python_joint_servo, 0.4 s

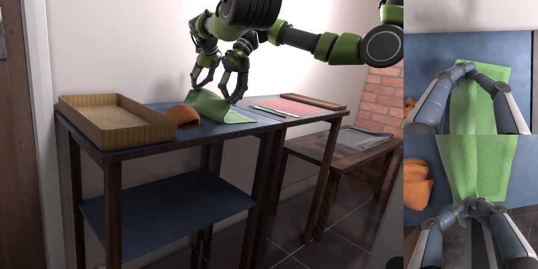R joints -16 0 101 36 -85 115, 458 -48 860, 0 0 -100, -12 -99 0, 0, tips 0 -15 143, 12 -1 146, -12 0 145. L joints -24 27 63 33 -61 90, 663 -70 864, 41 0 -91, -11 -99 -5, 0, tips 0 3 144, 12 0 147, -12 -10 147. Torso joints 687. Base. Camera -157 602 1026, 72 -62 -32, -63 -77 9
right.servo_j([-0.273, -0.001, 1.771, 0.636, -1.476, 2.002])
right.gripper.move(0.000)
right.move_thumb(0.000, -0.015, 0.143)
right.move_index(0.012, -0.001, 0.146)
right.move_middle(-0.012, 0.000, 0.145)
left.servo_j([-0.419, 0.464, 1.107, 0.580, -1.068, 1.564])
left.gripper.move(0.000)
left.move_thumb(0.000, 0.003, 0.144)
left.move_index(0.012, 0.000, 0.147)
left.move_middle(-0.012, -0.010, 0.147)
torso.move(0.687)
base.move(0.000, 0.000, 0.000)

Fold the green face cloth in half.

right.servo_j([-0.116, -0.078, 1.803, 0.663, -1.503, 1.892])
right.move_thumb(0.000, 0.001, 0.136)
right.move_index(0.012, -0.015, 0.138)
right.move_middle(-0.012, -0.012, 0.138)
left.servo_j([-0.539, 0.562, 0.898, 0.561, -0.950, 1.572])
left.move_thumb(0.000, -0.004, 0.141)
left.move_index(0.012, 0.008, 0.143)
left.move_middle(-0.012, -0.002, 0.144)
